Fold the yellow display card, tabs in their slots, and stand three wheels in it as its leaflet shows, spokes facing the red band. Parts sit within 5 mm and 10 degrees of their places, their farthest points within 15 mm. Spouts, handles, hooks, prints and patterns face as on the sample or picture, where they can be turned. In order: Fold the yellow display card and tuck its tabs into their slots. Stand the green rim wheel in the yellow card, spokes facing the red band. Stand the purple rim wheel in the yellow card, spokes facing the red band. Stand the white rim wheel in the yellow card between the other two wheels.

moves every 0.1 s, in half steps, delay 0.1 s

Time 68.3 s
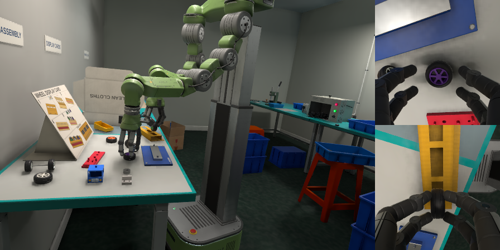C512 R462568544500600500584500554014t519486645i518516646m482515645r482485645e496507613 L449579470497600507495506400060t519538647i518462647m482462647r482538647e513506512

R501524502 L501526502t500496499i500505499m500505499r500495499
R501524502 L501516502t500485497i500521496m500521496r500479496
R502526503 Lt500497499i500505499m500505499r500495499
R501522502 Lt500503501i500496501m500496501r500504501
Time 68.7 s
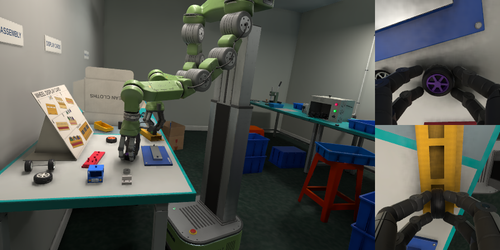C512 R462574544500600500584500554014t519486645i518516646m482515645r482485645e496508613 L449585470497600507495507400036t519527645i518475645m482475645r482525645e512506511

R501516502 Lt500507502i500491502m500490502r500509502
R501510502 Lt500503501i500495501m500494501
R501506502 Lm500498500r500502500
hold
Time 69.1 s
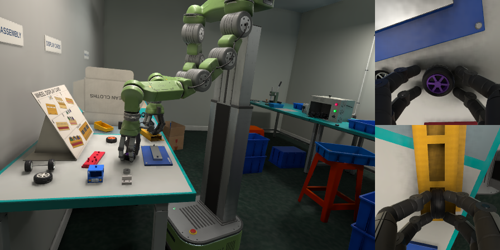C512 R462578544500600500584500554014t519486645i518516646m482515645r482485645e496509613 L449585470497600507495506400050t519533647i518467647m482467647r482533647e512506511

hold
Rt500519491i500471484m500471485r500528485 Lt500497500i500503500m500503500r500497500
Rt500507497i500489496m500489496r500510496 Lt500492500i500508500m500508500r500492500
Rt500499500i500500501m500501500r500500501 Lt500495500i500505500m500505500r500495500
Rt500499500i500501500r500499500 Lt500491498i500514497m500514497r500487497
